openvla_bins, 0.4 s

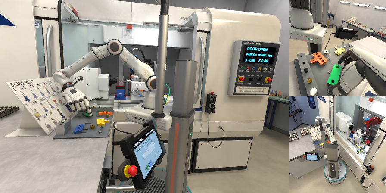R -402 106 971, 22 88 41, 67 18 -72, 68, tips 21 5 177, 21 128 178, 9 62 105, -14 57 94, -31 56 85. Base. Camera 1273, 4 -98 -20

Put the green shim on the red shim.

128 134 130 128 128 128 129 128 128 128 128 128 128 128 128 128 128 128 128 128 128 128 128 128 128
